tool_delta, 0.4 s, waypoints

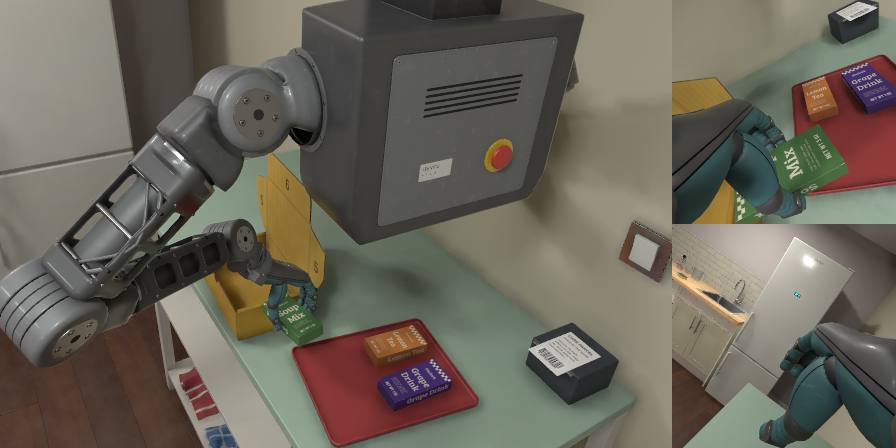R -155 444 1082, -37 88 30, -61 -47 64, 66, tips 16 6 124, 21 87 125, 4 87 125, -13 87 122. L -47 755 858, 9 99 -11, -78 0 -62, 53, tips 15 -12 125, 20 -79 125, 4 -80 126, -12 -80 122. Base. Camera 865, 2 53 85, 100 -5 0

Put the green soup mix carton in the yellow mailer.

R500500500500500500501t500500500i500500500m500500500r500500500 L446493489508500448485t500494500i500504500m500501500r500501500 B500500500
